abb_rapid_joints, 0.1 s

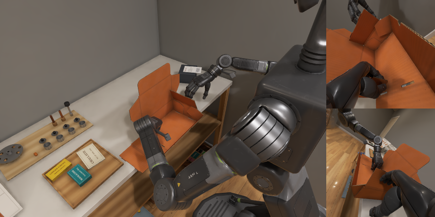R joints 24 50 -32 106 90 -54 -44, 418 -163 945, 11 29 -95, 36 88 31, 82, tips 15 -2 125, 21 94 126, 4 96 125, -12 96 122, -27 95 107. L joints 27 25 -35 88 57 -58 -55, 491 98 839, 29 -1 -96, -24 97 -8, 0, tips 18 -38 124, 23 -50 125, 5 -49 124, -12 -48 121, -27 -50 108. Torso joints 381. Base. Camera -68 613 1639, 53 -56 -64, -75 -66 -5
T_ROB_R: MoveAbsJ [23.8,49.9,-32.2,106.0,90.2,-53.9,-44.5], vmax, fine, tool0;
T_ROB_R: g_MoveTo 82.2;
T_ROB_R: Set_thumb [14.9,-1.9,124.5];
T_ROB_R: Set_index [21.1,94.5,125.9];
T_ROB_R: Set_middle [4.0,96.1,125.3];
T_ROB_R: Set_ring [-12.4,96.3,121.6];
T_ROB_R: Set_little [-27.1,95.1,106.9];
T_ROB_L: MoveAbsJ [27.1,24.9,-35.4,87.7,57.1,-58.1,-55.4], vmax, fine, tool0;
T_ROB_L: g_MoveTo 0.0;
T_ROB_L: Set_thumb [17.5,-38.2,123.9];
T_ROB_L: Set_index [22.6,-50.1,125.4];
T_ROB_L: Set_middle [5.0,-49.2,124.2];
T_ROB_L: Set_ring [-11.7,-47.8,120.6];
T_ROB_L: Set_little [-26.9,-49.6,108.3];
Set_torso [380.6];
Set_base [0.0,0.0,0.0];

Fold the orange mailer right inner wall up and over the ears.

T_ROB_R: MoveAbsJ [24.5,50.9,-35.0,112.4,75.8,-52.4,-25.6], vmax, fine, tool0;
T_ROB_R: g_MoveTo 85.9;
T_ROB_R: Set_thumb [14.9,-2.5,124.6];
T_ROB_R: Set_index [21.1,98.6,124.9];
T_ROB_R: Set_middle [4.0,97.2,125.3];
T_ROB_R: Set_ring [-12.3,96.6,121.5];
T_ROB_R: Set_little [-27.7,96.7,105.9];
T_ROB_L: MoveAbsJ [26.7,24.3,-36.1,85.2,57.2,-57.3,-57.0], vmax, fine, tool0;
T_ROB_L: Set_thumb [19.3,-67.5,110.4];
T_ROB_L: Set_index [19.6,-33.8,117.2];
T_ROB_L: Set_middle [4.7,-44.7,121.7];
T_ROB_L: Set_ring [-12.1,-46.1,120.2];
T_ROB_L: Set_little [-27.0,-49.6,108.3];
Set_base [0.0,0.2,0.0];
